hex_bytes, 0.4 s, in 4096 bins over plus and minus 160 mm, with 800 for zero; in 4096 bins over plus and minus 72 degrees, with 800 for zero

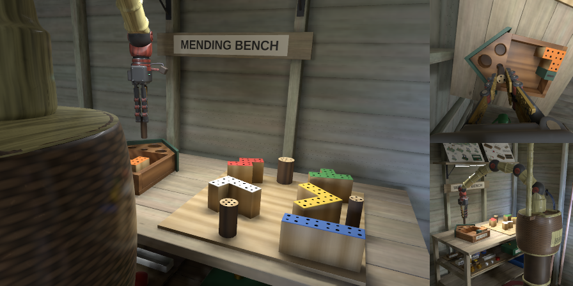R -254 206 1128, 2 100 -3, -9 -3 -100, 21. Base. Camera 1240, 1 26 97, 100 -3 0

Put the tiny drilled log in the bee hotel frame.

7DA7E2874800800800EA9800800800
